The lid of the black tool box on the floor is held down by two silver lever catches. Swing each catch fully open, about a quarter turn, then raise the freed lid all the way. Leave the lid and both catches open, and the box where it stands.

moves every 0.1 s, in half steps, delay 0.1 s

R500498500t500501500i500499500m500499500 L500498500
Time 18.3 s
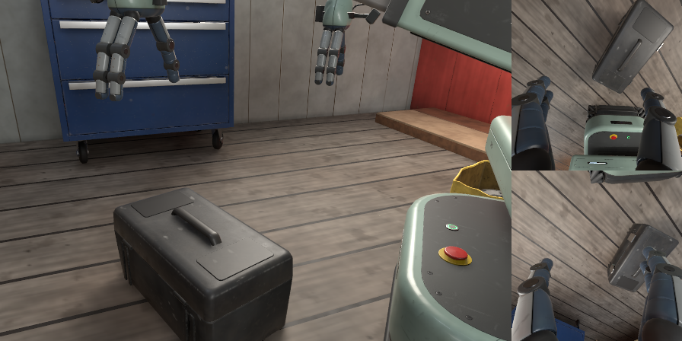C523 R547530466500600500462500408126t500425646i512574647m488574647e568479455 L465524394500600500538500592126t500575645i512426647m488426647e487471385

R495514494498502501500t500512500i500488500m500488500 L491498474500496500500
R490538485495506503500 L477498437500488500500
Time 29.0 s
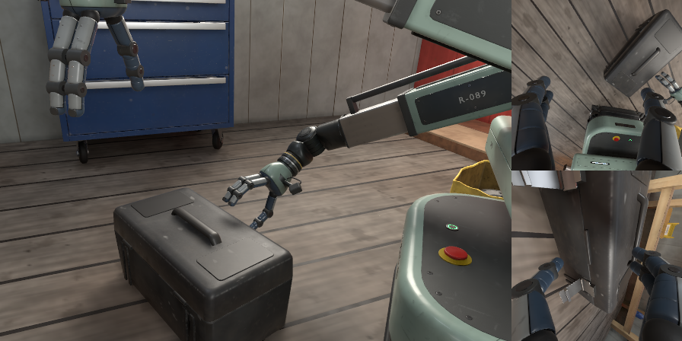C523 R500610449430553452459415466099t500441646i512558646m488558647e562566466 L459524373500600500525500597126t500575645i512426647m488426647e482471368

R501502482496500507500
hold
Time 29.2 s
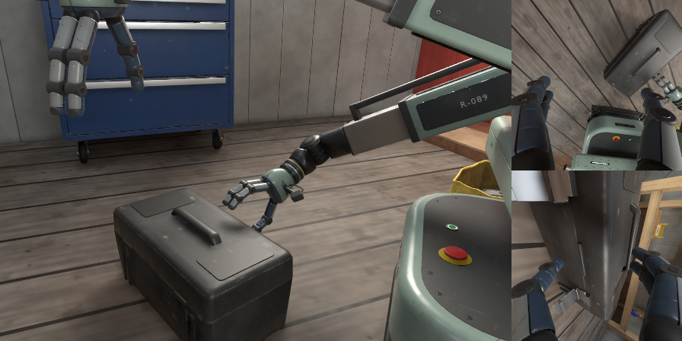C523 R500610447429551451461414467099t500441646i512558646m488558647e563567465 L459524373500600500525500597126t500575645i512426647m488426647e482471368

hold
hold
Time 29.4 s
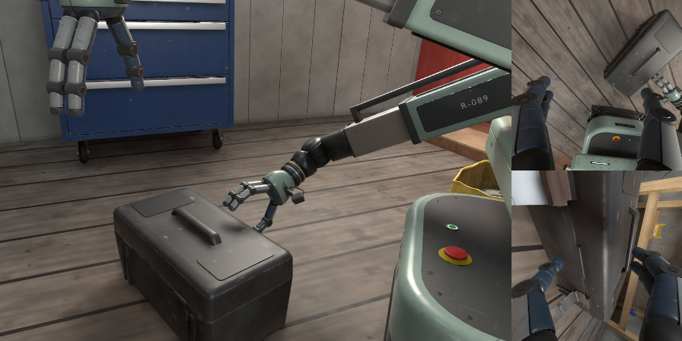C523 R501610446429550451462413467099t500441646i512558646m488558647e563567465 L459524373500600500525500597126t500575645i512426647m488426647e482471368

R488500490
R479502481
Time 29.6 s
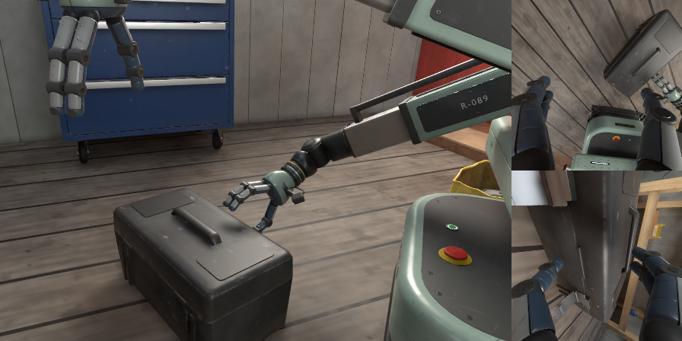C523 R500610446429550451462413468099t500441646i512558646m488558647e562567465 L459524373500600500525500597126t500575645i512426647m488426647e482471368

R471498477
R475494480
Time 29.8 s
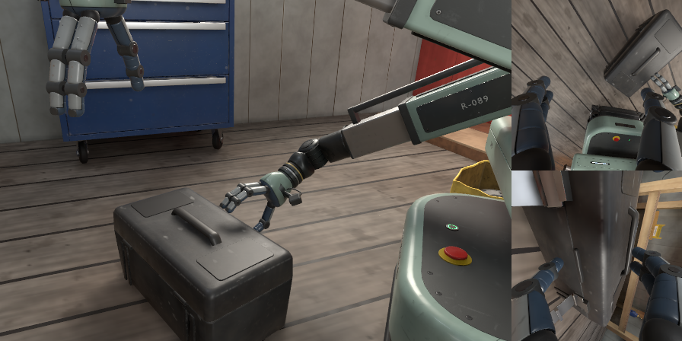C523 R498611444429550451462413467099t500441646i512558646m488558647e560568463 L459524373500600500525500597126t500575645i512426647m488426647e482471368

R483488487
R490486491
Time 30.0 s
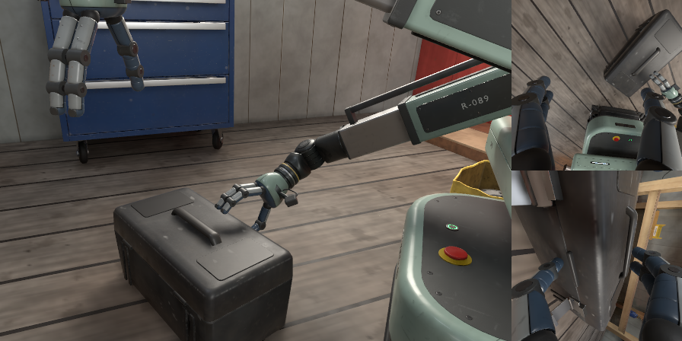C523 R496610442429550451462413467099t500441646i512558646m488558647e558567462 L459524373500600500525500597126t500575645i512426647m488426647e482471368

R493482494502500499500
R495476496504500495500t500501500i500498501
